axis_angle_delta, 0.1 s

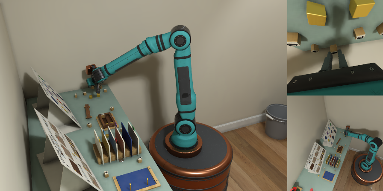R 546 -465 47, 7 -75 -65, 100 9 0, 19. Camera 983 1247 960, -38 -78 -50, -90 44 -1

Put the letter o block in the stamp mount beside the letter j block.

position: 0.1 2.2 6.0; rotation: 0.01 -0.04 1.00 11.5; gripper: 0.0
